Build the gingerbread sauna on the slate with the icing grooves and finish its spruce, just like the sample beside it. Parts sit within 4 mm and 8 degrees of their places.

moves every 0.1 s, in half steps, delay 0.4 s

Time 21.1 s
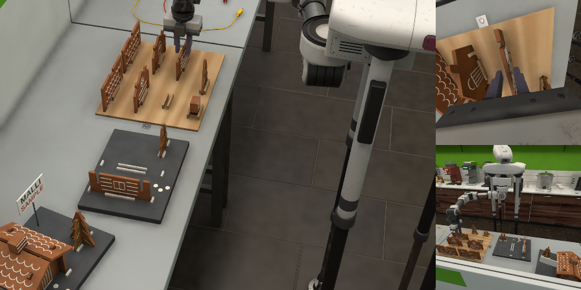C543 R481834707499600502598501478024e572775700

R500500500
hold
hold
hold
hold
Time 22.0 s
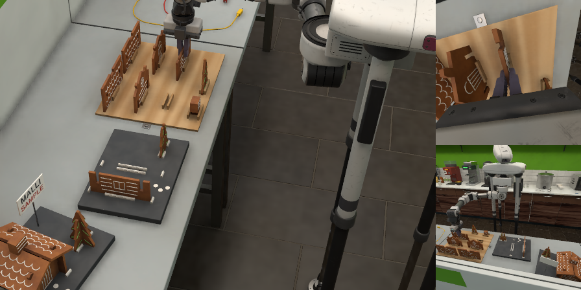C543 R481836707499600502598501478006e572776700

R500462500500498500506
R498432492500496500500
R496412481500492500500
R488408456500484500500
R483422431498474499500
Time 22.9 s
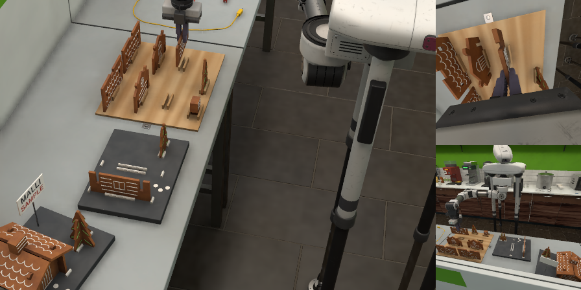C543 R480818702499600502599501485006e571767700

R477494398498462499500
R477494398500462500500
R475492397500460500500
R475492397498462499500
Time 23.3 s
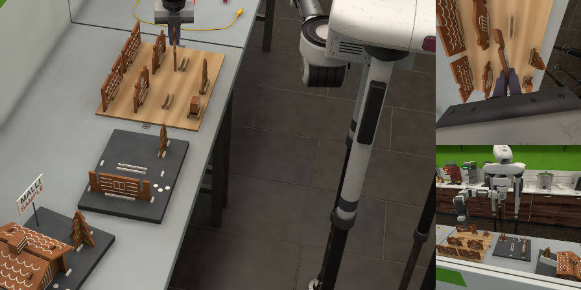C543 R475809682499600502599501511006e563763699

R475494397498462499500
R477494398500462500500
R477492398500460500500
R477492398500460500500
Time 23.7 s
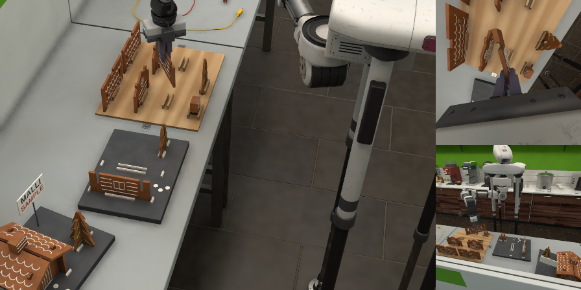C543 R469807660499600501592500539006e551761697

R475492397498462499500
R475494397498462499500
R475494397497462501500
R478496396499462502500
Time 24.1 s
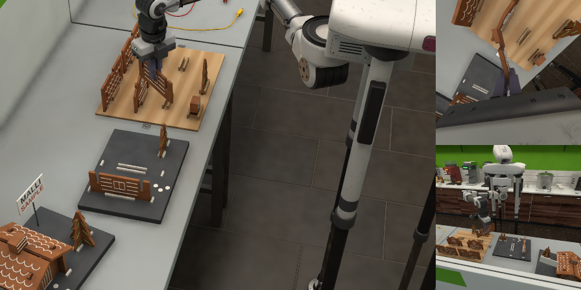C543 R464806638500600501577500564006e535760691

R478504396500462500500
R477520398500462500500
R477546408500464500500
R482568423500470500500
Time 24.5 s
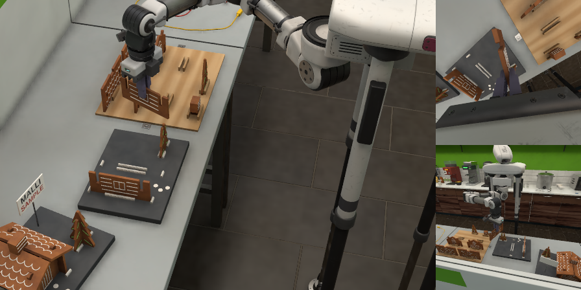C543 R457805613500600500553500585006e515758678

R489580447497480501500
R494580472497490501500
R498562489499496502500
R499538497e498524499
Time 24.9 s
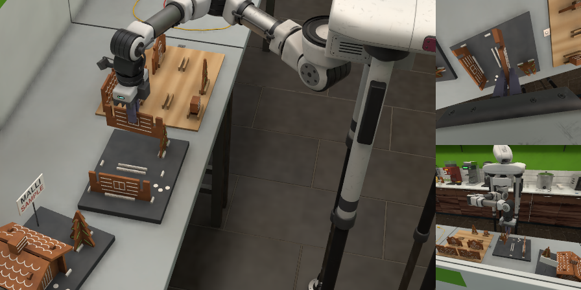C543 R452809595500600501531499595006e504760667

R500518500500500500500e500514500
R500508500e500508500
Re500502500
R500500500
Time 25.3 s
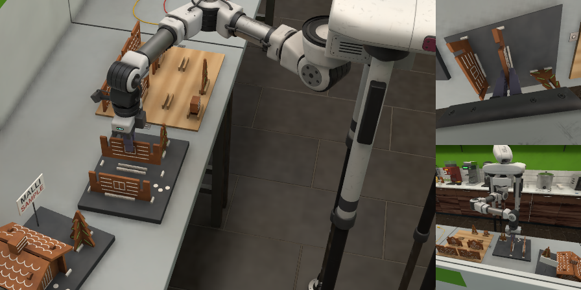C543 R450825587500600500521500598006e500768663

hold
hold
R499508502
R501518503501500503500
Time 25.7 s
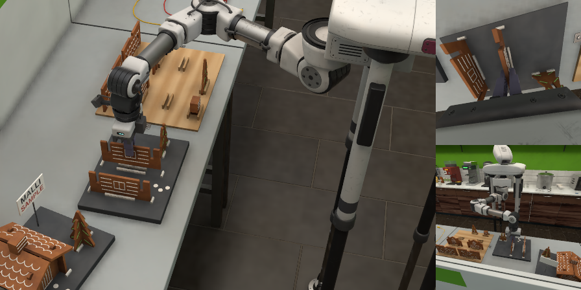C543 R450828587500600500521500598006e500770662

R501520503
R502518501
R500516500
R500514500
R500508500
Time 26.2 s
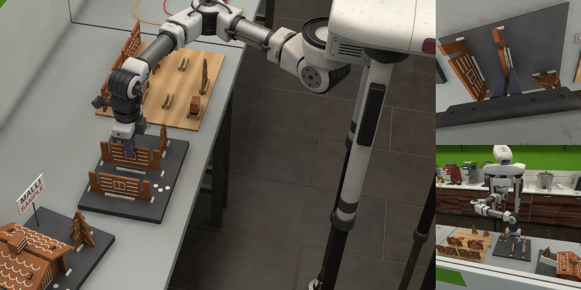C543 R450830587499600500521500598006e500772663

hold
hold
R500500500
hold
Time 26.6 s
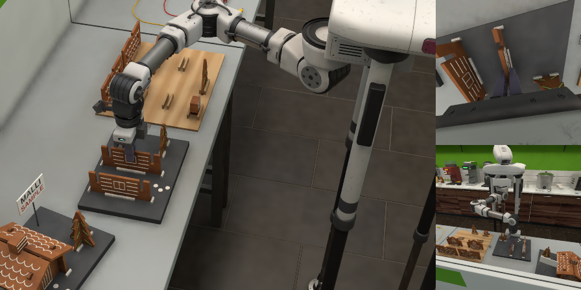C543 R450833587499600500521500598006e500773663

hold
hold
R500500500500500500518
hold
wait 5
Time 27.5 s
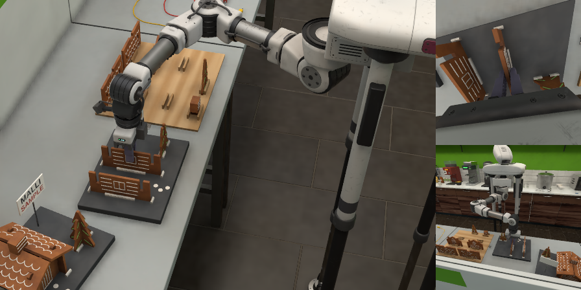C543 R450833587499600500521500598017e500773663

hold
R500486500
R500468500500502500500
R501446503
R501436510500506500500
R501448532500518500500
R499466552500530500500
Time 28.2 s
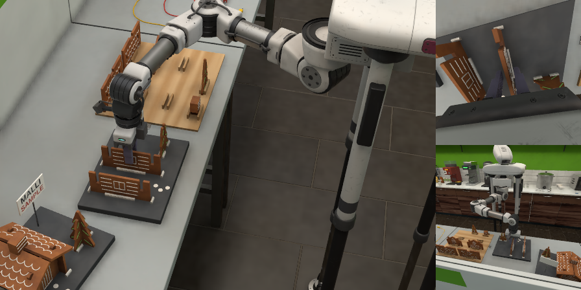C543 R450831587499600500522500598024e500771663

R497482565500536500500
R499490567500538500500
R499494567498540499500
R499494567498540499500
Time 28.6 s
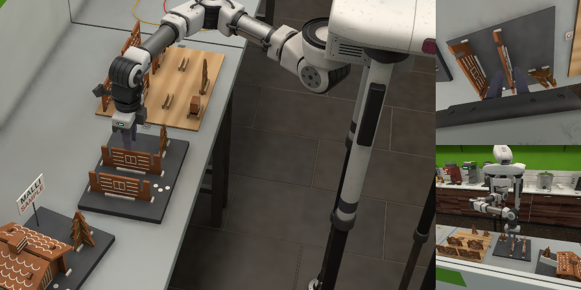C543 R451821590498600500528500596024e502766665

R499492567500538500500
R500492565501538498500
R500494565501538498500
R499494567500538500500
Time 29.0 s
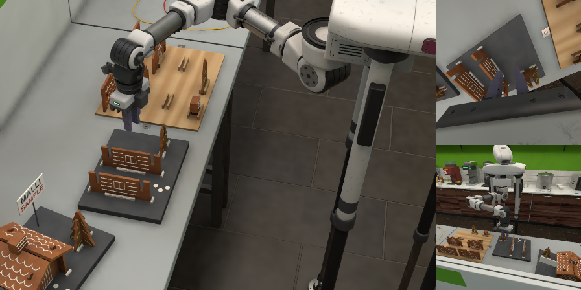C543 R451818604499600500553501585024e509765673

R499494567500538500500
R499492567500538500500
R500494565501538498500e532504524
R498494564501538498500e530500520
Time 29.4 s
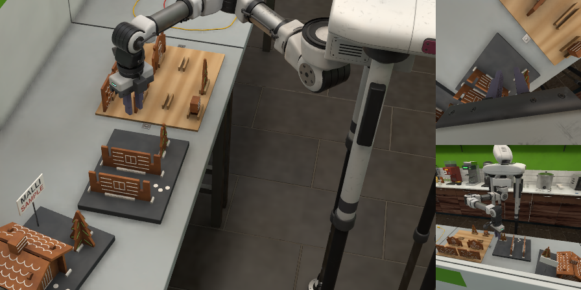C543 R451816618499600500575500566024e517763680

R497494565500538500500e531494518
R499494567500538500500e531496518
R501492568500538500500
R499494567501538498500
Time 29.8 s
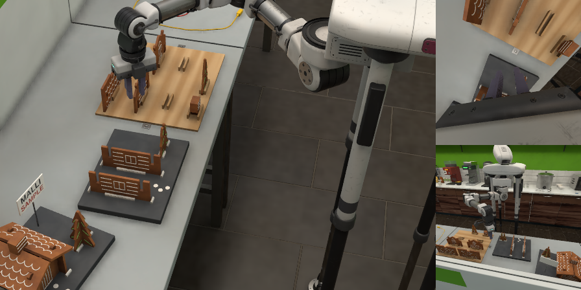C543 R451815634500600500592500539024e526763686

R499496567501538498500
R498500564500538500500
R499506559502534501500
R500510550502530501500
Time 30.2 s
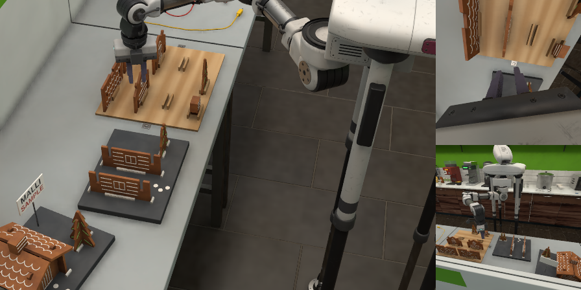C543 R451813647500600500599500515024e531762689

R499516533500520500500
R501518517500510500500
R500516507
hold
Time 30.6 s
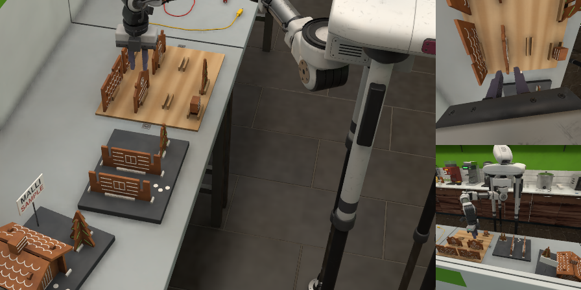C543 R451813660500600500599500488024e536762691

R500504500
hold
hold
hold
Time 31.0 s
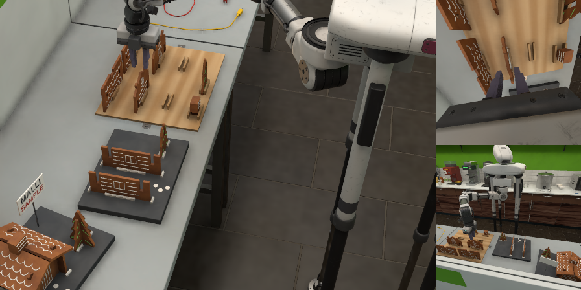C543 R451817665500600500598500478024e538763692

R501512496
R499524494502500501500
R499536494
R499542497
R500540500
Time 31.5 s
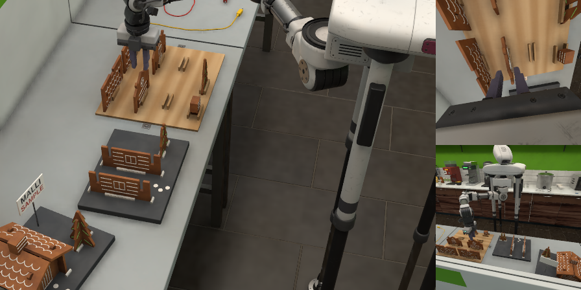C543 R451817665500600500598500478024e538764692

R500532500
R502518501
hold
hold
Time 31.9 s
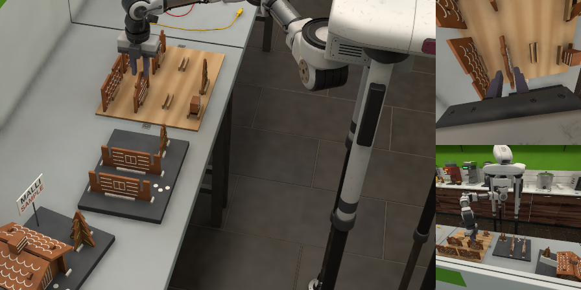C543 R451825664499600501598501478024e537768693

R500500500500500500482
hold
hold
hold
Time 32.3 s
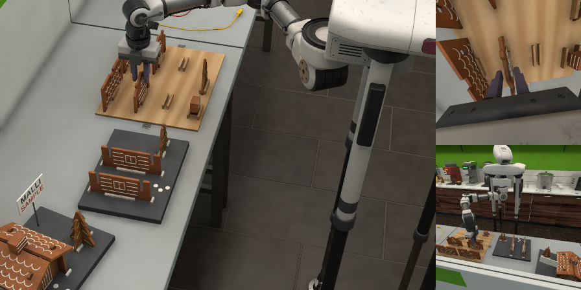C543 R451828664499600501598501478024e537769693

hold
hold
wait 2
R498482499500500500497
R498464496
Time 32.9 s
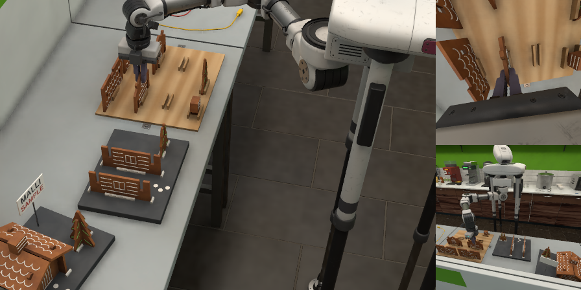C543 R451828664499600501598501478006e537769693

R495446475
R491436448
R484444420
R482460404
R481472396
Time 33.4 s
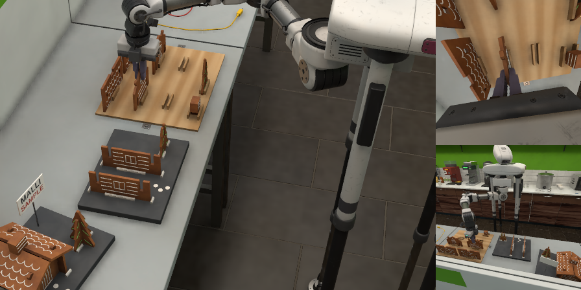C543 R451825664499600501598501478006e537767692

R480476393
R480478390498500499506
R480478390e438494449
R480478393500500500500
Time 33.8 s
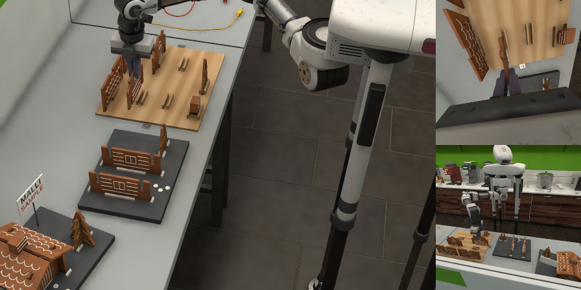C543 R447813646499600501598501478006e526760686

R480480393
R480480393
R480480393
R480482393
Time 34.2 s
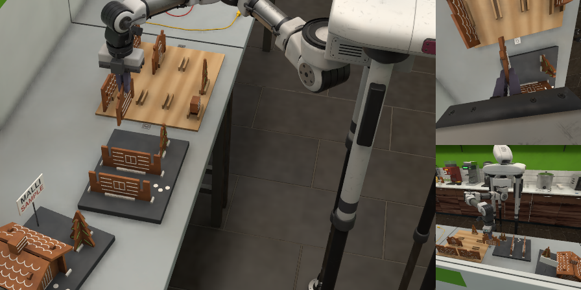C543 R443809626500600500598500478006e516758678

R479486395
R481492403
R485500415
R492510444500500500500
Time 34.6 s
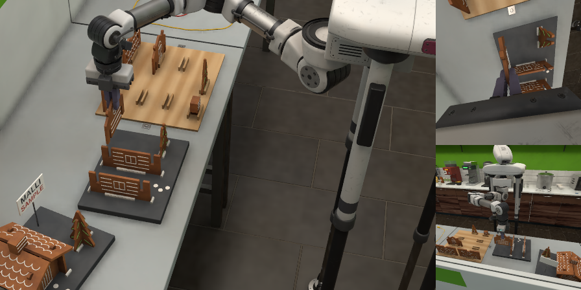C543 R438804603500600500598500478006e504755665

R496516473
R497512493
R498506499
hold
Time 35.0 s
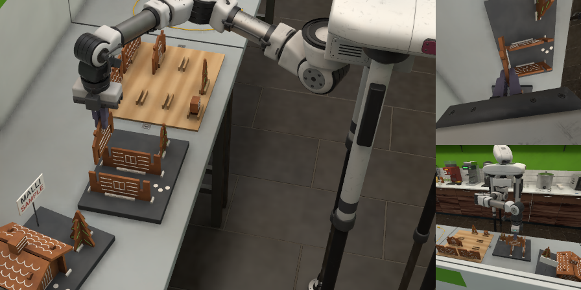C543 R434802582500600500598500478006e494754649

R500502500
hold
R500500500
R501500498
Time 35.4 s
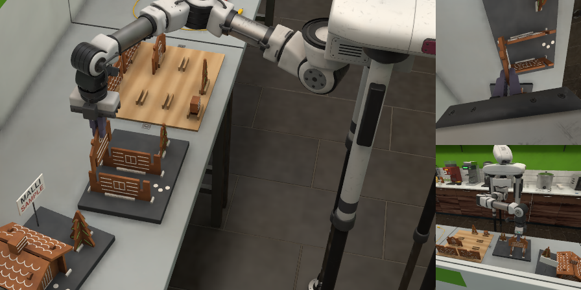C543 R433805579500600500598500478006e493755646

R504510498
R504524498499500502500
R503538499
R503546499
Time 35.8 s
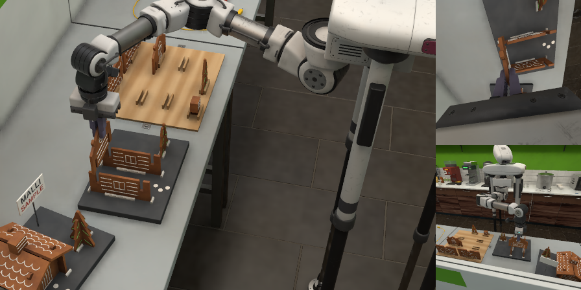C543 R433805579500600500598500478006e493755646

R500544500
R499536502
R500532500
R500532500
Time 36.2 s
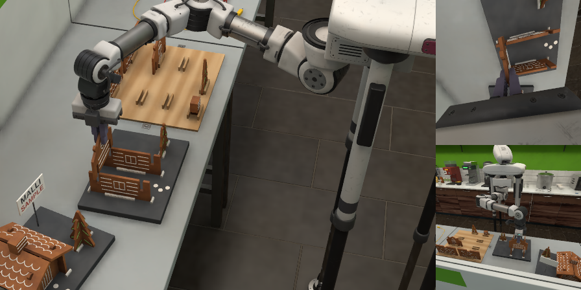C543 R434811578499600500598501478006e493757647

R500532500502500501500
R500532500
R501528498
R500518500
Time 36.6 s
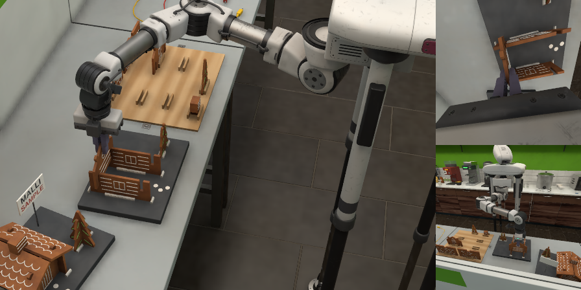C543 R434819578499600500598501478006e492761648

R500508500
hold
hold
R500500500
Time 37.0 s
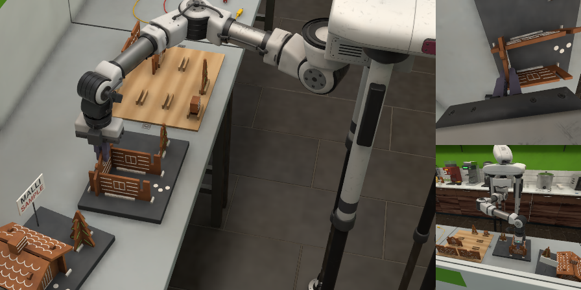C543 R434826578499600500598501478006e492765648

hold
hold
hold
R500500500500500500518
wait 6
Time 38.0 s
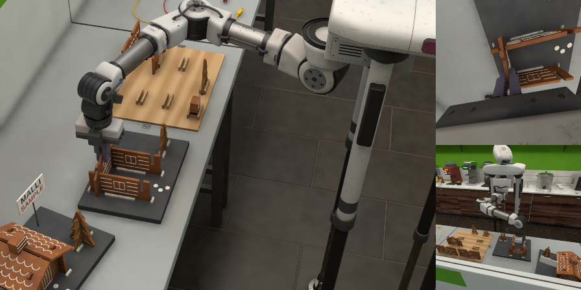C543 R434826578499600500598501478006e492765648

hold
hold
hold
R500486500
